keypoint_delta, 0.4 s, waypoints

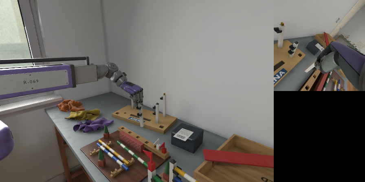R -2 322 797, 19 98 2, 87 -16 -46, 0, tips 15 37 122, 17 61 122, 7 32 70, -8 29 65, -16 31 57. Base. Camera 512, -1 30 95, 100 4 0

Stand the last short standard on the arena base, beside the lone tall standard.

R498500578485500512490502529t502518493i502488497m500500501r500500499l500500501 B500500500
